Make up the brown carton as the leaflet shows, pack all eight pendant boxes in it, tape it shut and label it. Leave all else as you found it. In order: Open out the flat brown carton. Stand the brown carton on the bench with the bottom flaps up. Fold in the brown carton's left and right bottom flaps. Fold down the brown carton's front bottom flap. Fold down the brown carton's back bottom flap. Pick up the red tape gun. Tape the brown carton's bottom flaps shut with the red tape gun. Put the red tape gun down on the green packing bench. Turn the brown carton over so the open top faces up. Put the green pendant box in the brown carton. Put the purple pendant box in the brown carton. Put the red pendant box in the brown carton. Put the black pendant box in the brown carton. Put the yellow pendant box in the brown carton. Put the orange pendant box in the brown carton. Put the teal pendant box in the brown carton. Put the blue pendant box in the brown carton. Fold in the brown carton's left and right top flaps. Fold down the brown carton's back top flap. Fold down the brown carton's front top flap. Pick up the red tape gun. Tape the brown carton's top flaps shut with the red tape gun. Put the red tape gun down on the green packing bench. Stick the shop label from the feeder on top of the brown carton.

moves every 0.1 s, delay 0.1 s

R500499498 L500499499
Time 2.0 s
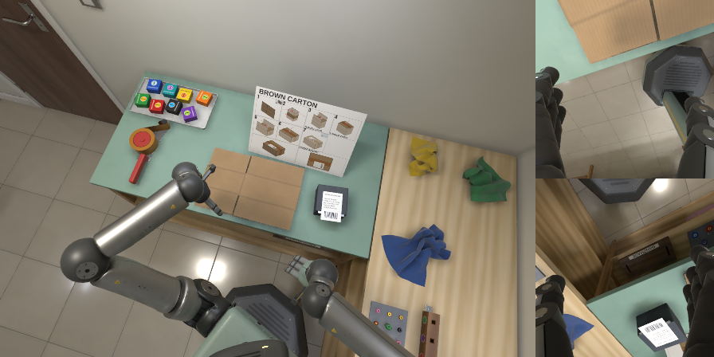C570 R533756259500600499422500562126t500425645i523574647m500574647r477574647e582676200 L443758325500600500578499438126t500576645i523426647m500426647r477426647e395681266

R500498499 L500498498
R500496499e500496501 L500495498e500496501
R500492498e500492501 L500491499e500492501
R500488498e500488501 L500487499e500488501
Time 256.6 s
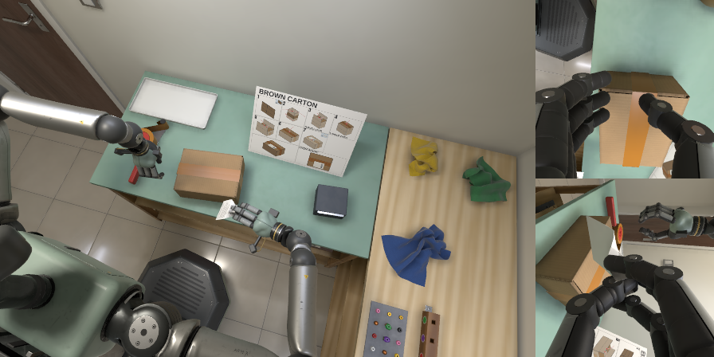C570 R471751316415524547476403504000t500504643i523490639m500514649r477487638e517698208 L399756355500600499513501599030t500525645i523477647m500477647r477477646e328659358

R456507548506492502500
R456507548506493502500
R458508546505494502500
R464507539504495501500
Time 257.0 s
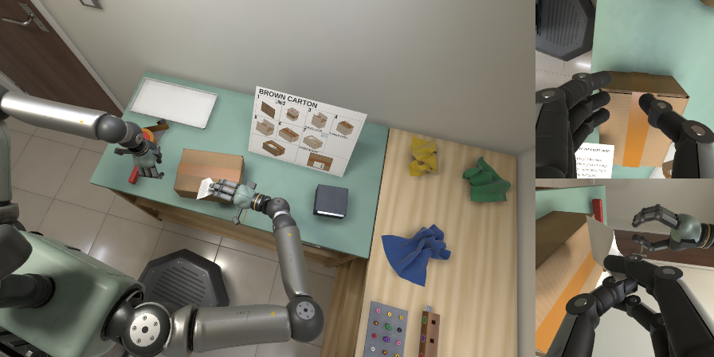C570 R452754337408517536479402493000t500504643i523490639m500514649r477487638e520702237 L399756356500600498513501599030t500525645i523477647m500477647r477477646e328659358

R473505529503496501500
R485502516
R495500505
hold
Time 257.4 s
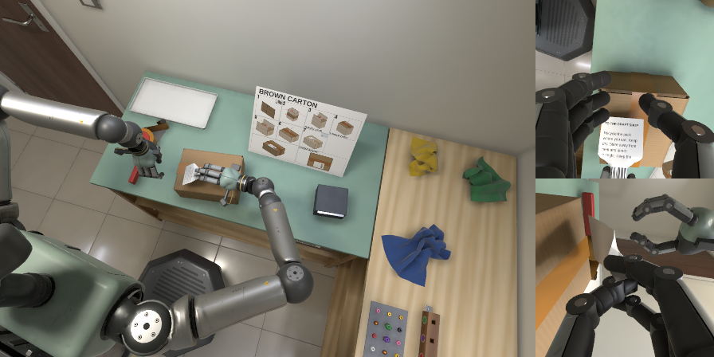C570 R440757350406514530482402488000t500504643i523490639m500514649r477487638e516707254 L399756356501600498513502599030t500525645i523477647m500477647r477477646e328659358

hold
hold
hold
R500500499
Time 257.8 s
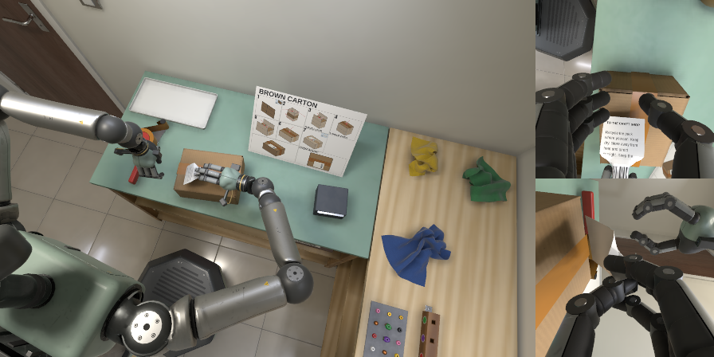C570 R440757350406514531482402488000t500504643i523490639m500514649r477487638e516707254 L399756355501600499513501599030t500525645i523477647m500477647r477477646e328659358

R501500499
R501500499
hold
hold
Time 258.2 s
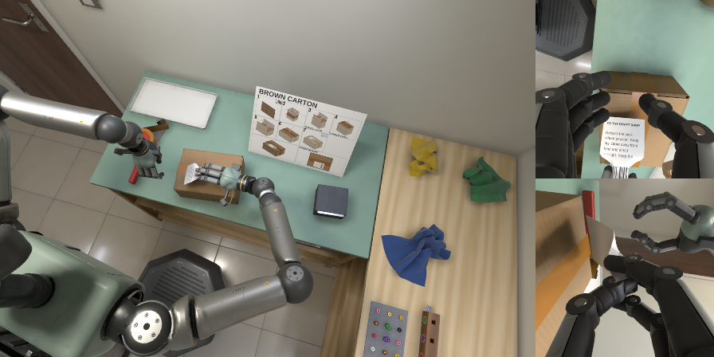C570 R440757350406514531482402488000t500504643i523490639m500514649r477487638e516707254 L399756355501600498513501599030t500525645i523477647m500477647r477477646e328659358

R496505498 L500500501
R495512497500499499500 L502501502500501500500
R500514497500499498500 L506504500
R506514498500500495500 L510506498
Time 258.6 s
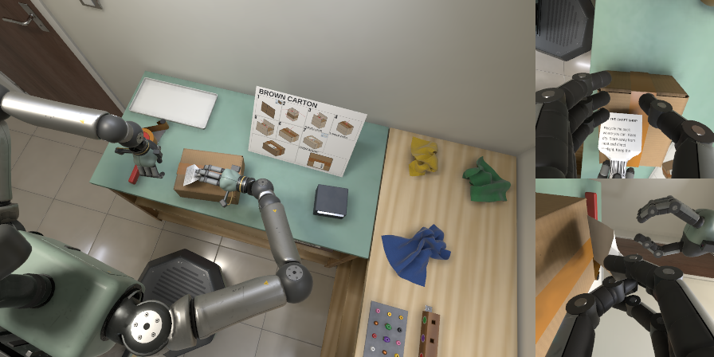C570 R439760350406514530481403488000t500504643i523490639m500514649r477487638e515708255 L400756356500600498513502599030t500525645i523477647m500477647r477477646e329659358

R510513497497501488500e501481505 L514507497
R512511497495503481500 L516508497
R513511497494504477500 L517510497
R511512497494504476500 L517510496
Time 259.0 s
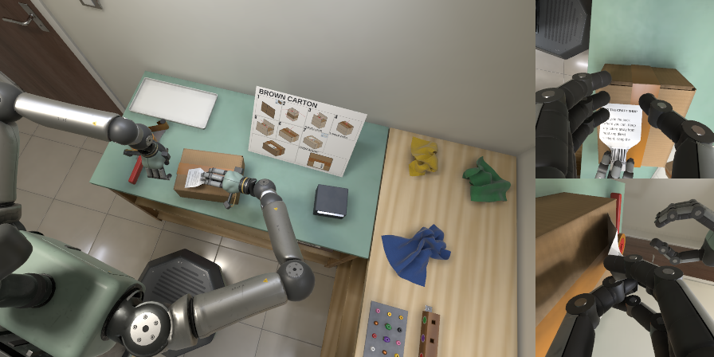C570 R444766349410531531465407492000t500504643i523490639m500514649r477487638e516701256 L406760355500600498513502599030t500525645i523477647m500477647r477477646e336662358

R509510498494504477500 L516509497
R507509498494503480500 L513507498
R503506499496502488500 L506503498
L501500499
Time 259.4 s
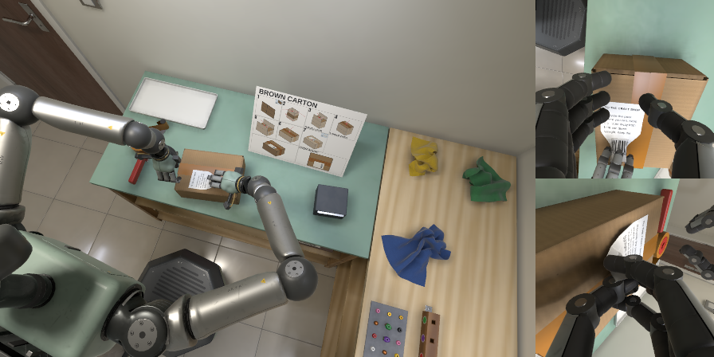C570 R449772348427561532436423502000t500505642i523490639m500514649r477487638e516689257 L413764354500600498513502599030t500525645i523477647m500477647r477477646e344665358

Rm500458474
R500503498t500512493m500459475
hold
hold
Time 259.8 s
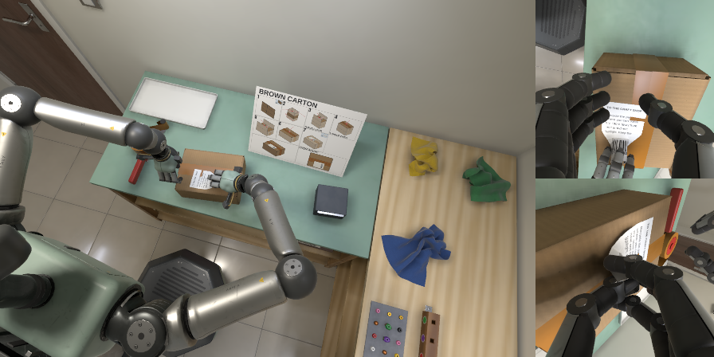C570 R449772349430564532433426503000t500505642i523490639m500515649r477487638e515688257 L414764354500600499513501599030t500525645i523477647m500477647r477477646e344665358

hold
R500503499500500500500 L500499499
hold
hold
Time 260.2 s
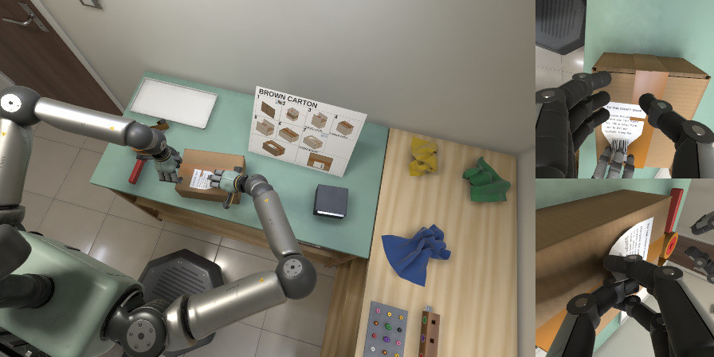C570 R449772349430564532433426503000t500505642i523490639m500515649r477487638e515688257 L414764354500600499513501599030t500525645i523477647m500477647r477477646e344665358

hold
L512503497
L524508494
L531514493
R500503498 L531518494
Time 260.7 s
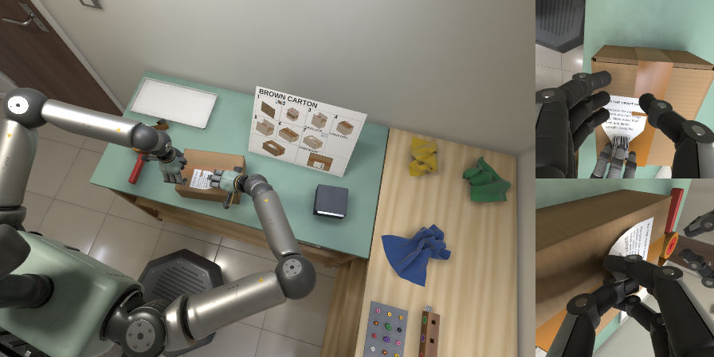C570 R449772349430564532433426503000t500505642i523490639m500515649r477487638e515688257 L419766353500600498514502599030t500525645i523477647m500477647r477477646e350666357

L522518496
L511516498500500499500e514509497
L503513499
L500510500
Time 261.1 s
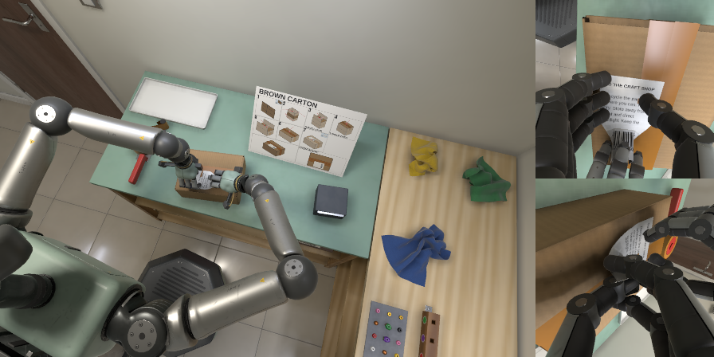C570 R449772348430564532433426503000t500505642i523490639m500515650r477487638e515688257 L430774351500600498514502599030t500525645i523477647m500477647r477477646e361672355

L499507500
L499507500r500500501
hold
Lr500501501
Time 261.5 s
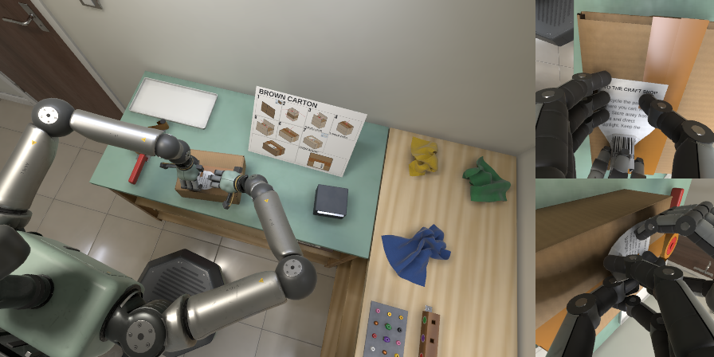C570 R449772348430564532433426503000t500505643i523490639m500515650r477487638e515688257 L430776351501600498514502599030t500524645i523477647m500477647r477476646e361673355

Li500499500
hold
Rt500509495m500474488 Lr500501502
R500502498t500503498m500488496 Lt500501501
R501501498499500500500t500499500m500499500
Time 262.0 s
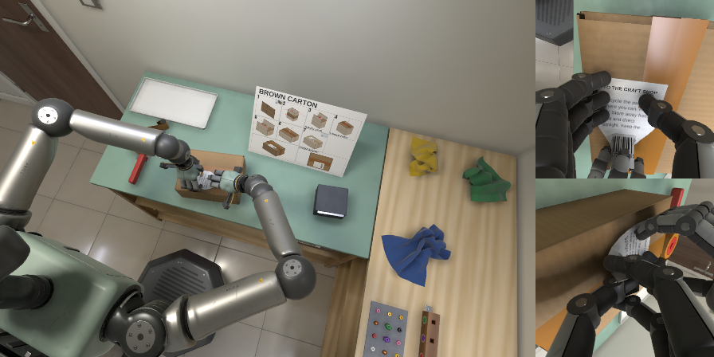C570 R449772348430564532433426503000t500505643i523490639m500515650r477487638e515688257 L430776351502600498514502599029t500524645i523477646m500477647r477476646e361673355

R501499498498500497500i500501500m500500499r500501500
R501495498498500493500t500498500i500502500m500500499r500502500
R502490499498500488500t500498500
R503484499498500485500t500494501i500506502m500500499r500506502 Lr500502502
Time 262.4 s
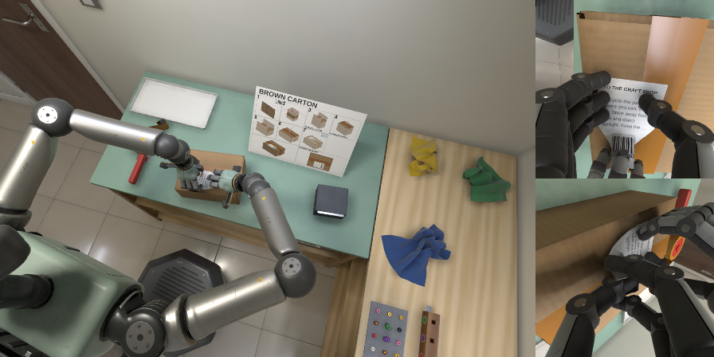C570 R450771348436570531427432505000t500504643i523491639m500518650r477488638e515686258 L430776351502600498514502599030t500524645i523477646m500477647r477477646e361673355

R505479499498500483500t500488501i500512504m500502498r500513505
R507477500498500483500t500484499i500518506m500504498r500519506
R509475500498500484500t500481497i500520505m500506498r500521506 Lr500499502
R513473498498500486500t500483498i500519504m500507499r500520504 Lr500498500
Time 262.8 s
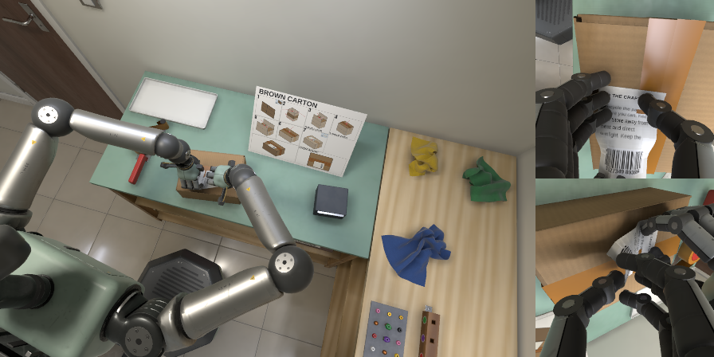C570 R453763348456585528412453507013t500489645i523504643m500519648r477503643e512674261 L431776352502600498514501599028t500523645i523477646m500477647r477479647e361673355

R519473496498500490500t500488500i500516502m500508499r500516502 Lt500503501r500498500
R527472496498500493500t500495501i500510501m500505500r500511501e500490490 Lr500497500
R537473495m500501500
R541478493 Lt500504501
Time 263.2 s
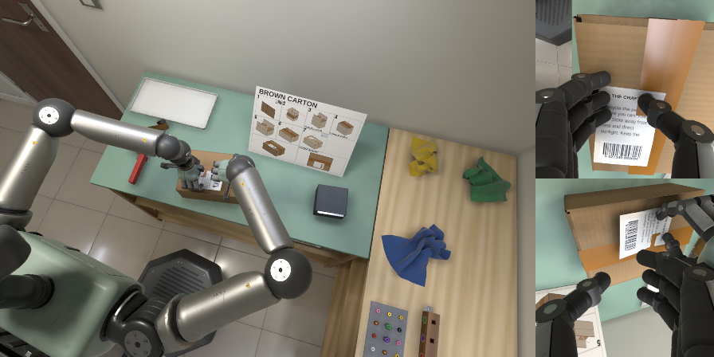C570 R464751346468591527407465507034t500475645i523522646m500527647r477521646e510665258 L431776351502600499514501599028t500523645i523477646m500477646r477479647e362673355

R526487496m500497499 Lr500497500
R508496499m500497500 Li500500501
hold
Lt500504501
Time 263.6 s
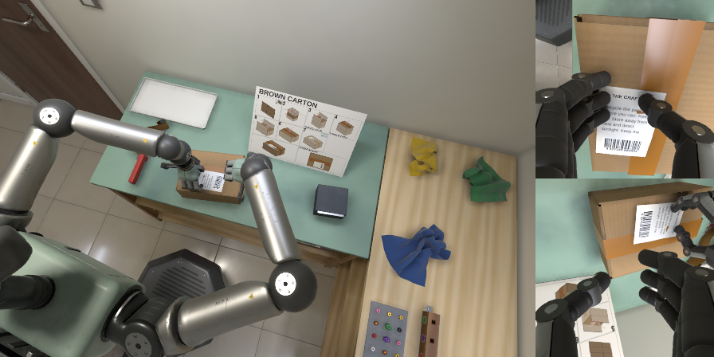C570 R474747345468591526407465507031t500475645i523523646m500524647r477522646e511664252 L431776351501600499514501599028t500524644i523477646m500477646r477477647e362673355

hold
Lr500501500
R501509508498499502500 Lt500504502
R504526522493498506500
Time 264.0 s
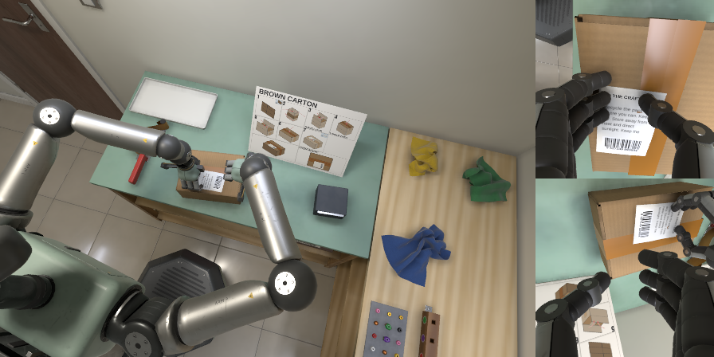C570 R474747345468591526407465507030t500475645i523523646m500523647r477523646e511664253 L431776351501600499514501599029t500524644i523478647m500477646r477476647e362673355

R506540532490497509500 Lt500504502
R506543535490497510500
R505545531491498509500 Lm500500501
R504546522494499506500 Li500499500
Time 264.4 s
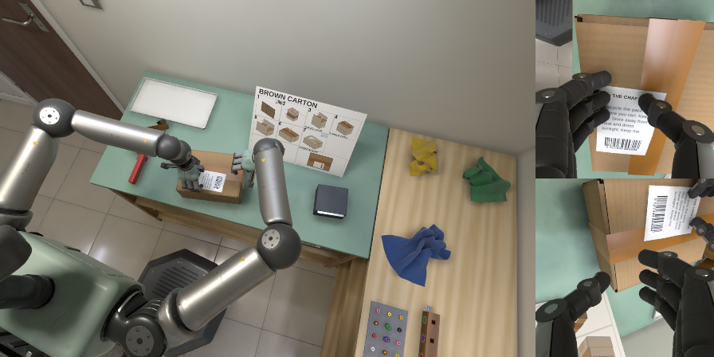C570 R476765358454588511412453509030t500475645i523523646m500523647r477523646e505672273 L431776351501600499514501599029t500524645i523477647m500477647r477477647e362673355

R502540513497499503500 Li500499500
R500523505499500501500 Lt500506502
R500510500
R500506500 L496505499
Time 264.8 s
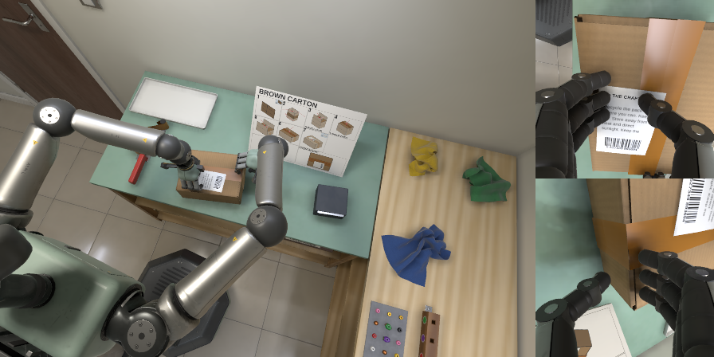C570 R477779363450586506414450511030t500475645i523523646m500523647r477523646e498684286 L431776351501600499514501599029t500524645i523477647m500477647r477477647e362673355

L499504499
R499503500 L504504499i500501500m500499500
L512504498
Rm500499500 L520505495
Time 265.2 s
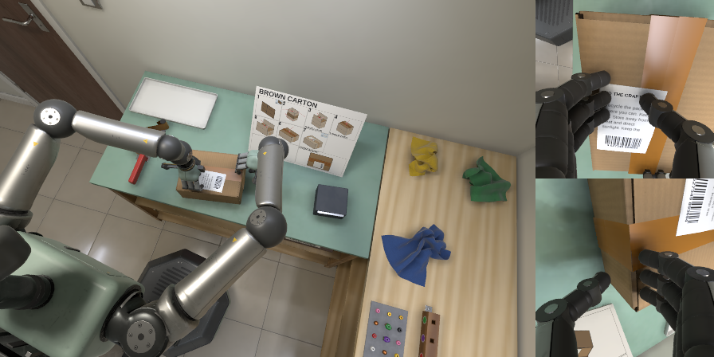C570 R477779363450586506414449511031t500475645i523523646m500524647r477523646e498685286 L432776351501600499513501599030t500525645i523477647m500478647r477477647e363673354

Rm500498500r500500501 L525505494t500504501
L526505493
Ri500499501 L526505493t500502501
Rr500499501 L525505493
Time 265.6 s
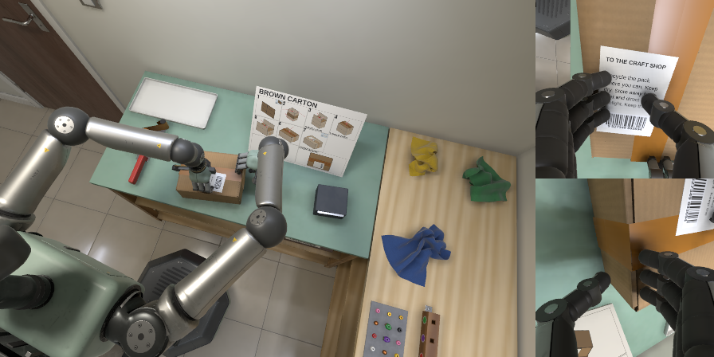C570 R477779363450586506414449511031t500475645i523523646m500524647r477523646e498685286 L442776349501600500513500599032t500527645i523478647m500477647r477477646e371675350

L523505494t500501500i500499500
L520505495t500500501
Rm500498499r500499500 L516505495t500500501
L510505496t500499500
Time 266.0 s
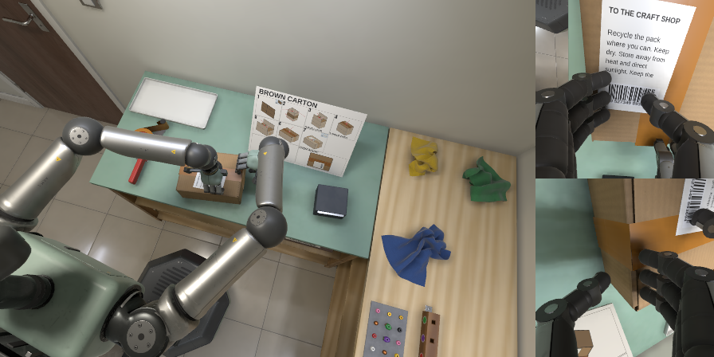C570 R477779363450586506415449511030t500475645i523523647m500523647r477523647e498685286 L452776347501600500513500599031t500527645i523477646m500477647r477477647e381677344

Rm500498499 L505505497
L501506498
hold
Ri500498500 Lm500499500
Rm500499500 Lt500499501
Ri500498499r500498499
hold
R499499500t500497500i500502499m500503500r500502499e498496502 L499502497t500504500i500494500m500495500r500496500
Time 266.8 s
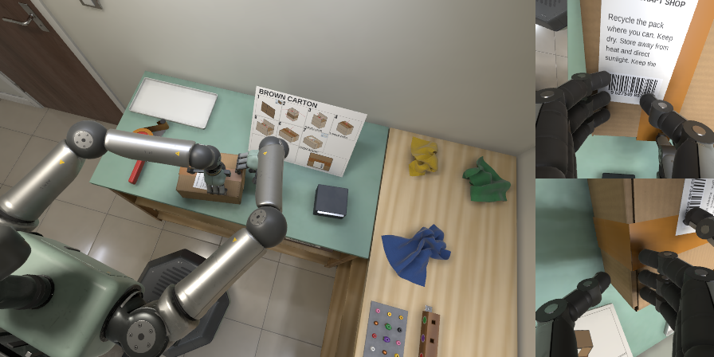C570 R477779363450586506415449511029t500475645i523523647m500522646r477523647e498685286 L454776347501600500513500599030t500525645i523477646m500477646r477477647e383678342

R499490500t500493500i500507500m500508501r500507500 L499493497t500509500i500490500m500492500r500492500
R501479498t500490500i500511500m500512501r500511500 L494478499t500514500i500487500m500490500r500489500
R506470493t500488500i500512500m500512500r500512500e504488493 L482461501t500513500i500489500m500489500r500488500
R508468489t500488500i500512500m500512500r500512500 L470457500t500511500i500490500m500489500r500488500
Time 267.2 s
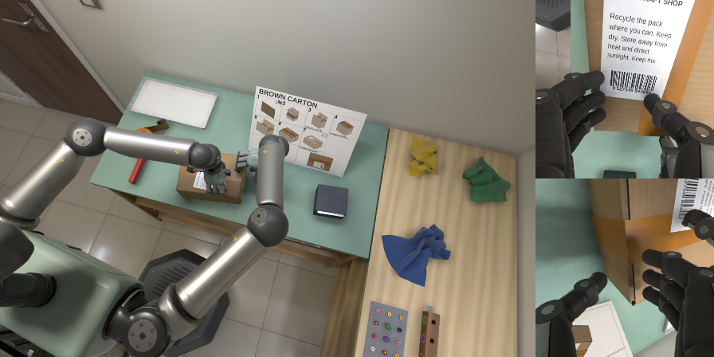C570 R478776363450586506414450511041t500470645i523528646m500529647r477528646e499681285 L454772347501600499514501599043t500532645i523469646m500470647r477471647e382675342

R511468487t500488500i500511500m500511500r500511500 L460461500t500509500i500492500m500490500r500490500e464471515
R513472485 L454471500e460474514
R515476483m500504500 L451478500e457474511
R517479480e506492487 L449483499e455478510
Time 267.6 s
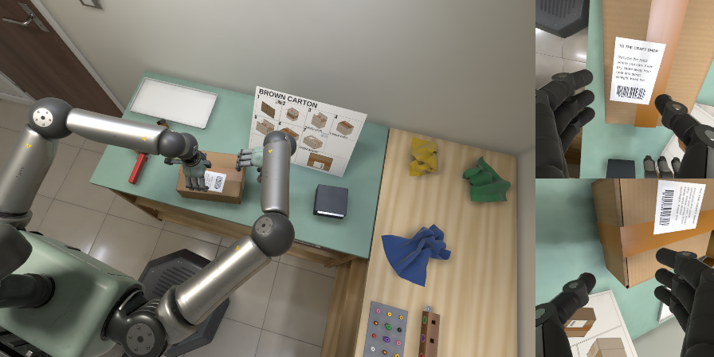C570 R483762358450587507414450511066t500458645i523541646m500542647r477541646e502674279 L438756347501600499514501599066t500543645i523458646m500459647r477459647e365662349

R518479478e507494486 L447484498e453484510
R517480478e506494487 L447485498e452489509
R516480478e505495489 L448486499e453491506
R517481478e503493490 L447486499
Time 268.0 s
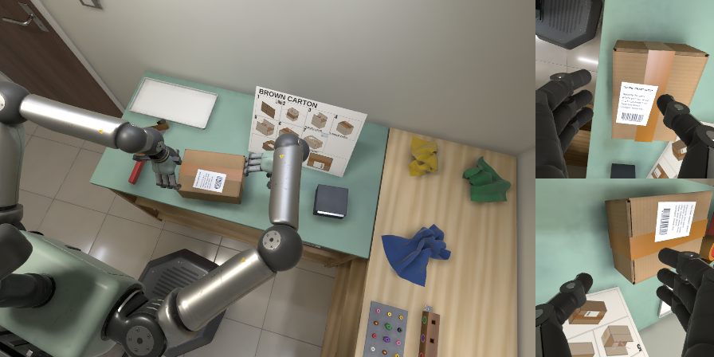C570 R492753349450587507414450511069t500456645i523543646m500543647r477543646e506670270 L416749347501600499513501599069t500545645i523458646m500458647r477457647e343654353

R517481479 L448486499500500501500
R512486483 L460489499e464491495
R505493491 L480494499e484492495
hold
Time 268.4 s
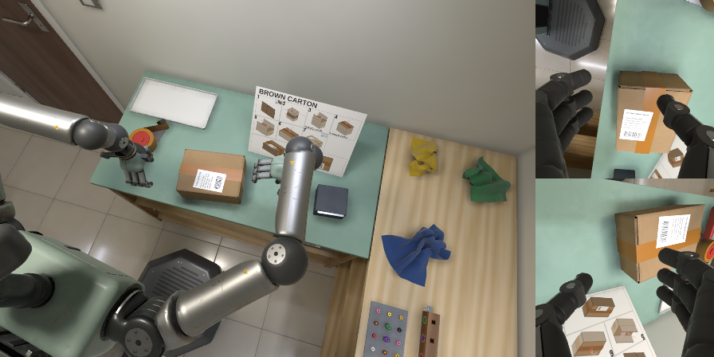C570 R499746341450587507414450511069t500456645i523543646m500543647r477543646e508667264 L396744347501600499513501599069t500545645i523458646m500458647r477457647e322650353

hold
hold
hold
R497498498
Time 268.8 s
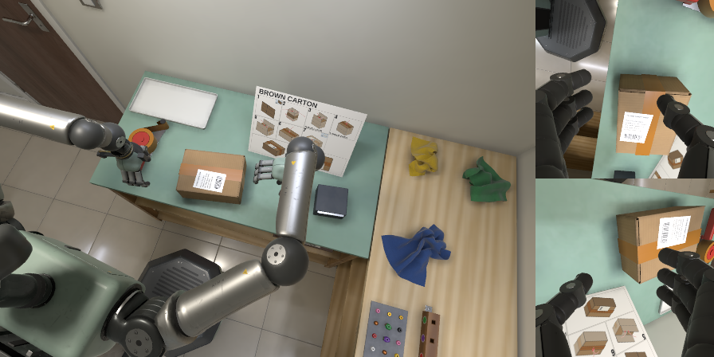C570 R500746340450587506414450511069t500456645i523543646m500543647r477543646e508666264 L394743347501600498513502599069t500545645i523458646m500458647r477457647e321649352

R496497498 L498499498
R497498498
hold
hold
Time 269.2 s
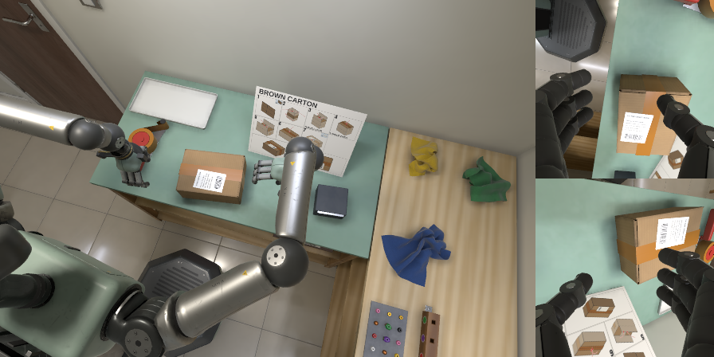C570 R499745340450587506414450511069t500456645i523543646m500543647r477543646e508666263 L393743346501600498513502599069t500545645i523458646m500458647r477457647e321649352

hold
hold
hold
hold
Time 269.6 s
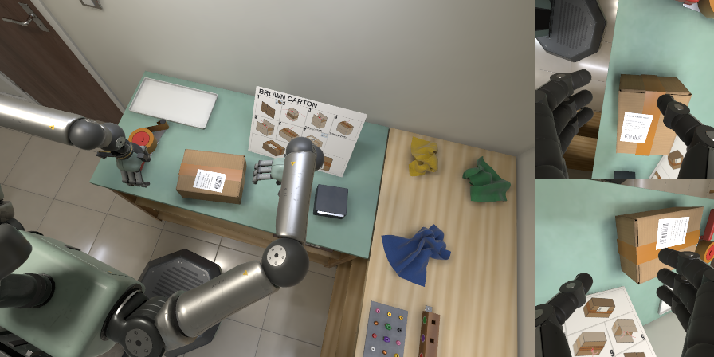C570 R499745340450587506414450511069t500456645i523543646m500543647r477543646e508666263 L394743347501600498513502599069t500545645i523458646m500458647r477457647e321649352

hold
hold
hold
hold
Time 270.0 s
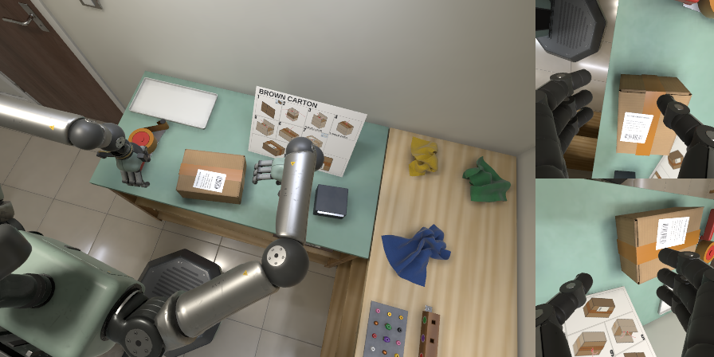C570 R499745340450587506414450511069t500456645i523543646m500543647r477543646e508666263 L394743347501600498513502599069t500545645i523458646m500458647r477457647e321649352

done
